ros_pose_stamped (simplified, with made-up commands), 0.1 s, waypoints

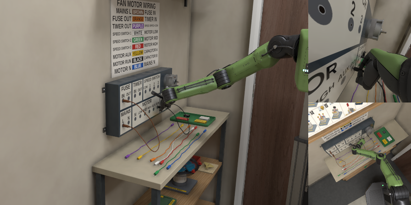R 249 -766 151, -5 -53 -85, -81 -47 34, 0, tips 17 37 105, 19 57 107, 7 43 67, -10 40 59. Base. Camera 1354 577 647, -60 -76 -25, -79 61 2
pose: {position: {x: 0.2491, y: -0.7664, z: 0.1512}, orientation: {x: 0.850, y: -0.447, z: 0.106, w: 0.258}}
gripper: {position: 0.0000}
thumb: {thumb_x: 0.0167, thumb_y: 0.0371, thumb_z: 0.1047}
index: {index_x: 0.0185, index_y: 0.0572, index_z: 0.1072}
middle: {middle_x: 0.0066, middle_y: 0.0435, middle_z: 0.0667}
ring: {ring_x: -0.0100, ring_y: 0.0403, ring_z: 0.0591}
base: {forward: 0.0000, left: 0.0000, turn_left: 0.000}

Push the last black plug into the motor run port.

pose: {position: {x: 0.2544, y: -0.7727, z: 0.1537}, orientation: {x: 0.850, y: -0.447, z: 0.110, w: 0.257}}
thumb: {thumb_x: 0.0196, thumb_y: 0.0526, thumb_z: 0.0951}
index: {index_x: 0.0227, index_y: 0.0393, index_z: 0.0950}
middle: {middle_x: 0.0066, middle_y: 0.0434, middle_z: 0.0655}
ring: {ring_x: -0.0100, ring_y: 0.0413, ring_z: 0.0571}
base: {forward: 0.0001, left: 0.0000, turn_left: 0.000}
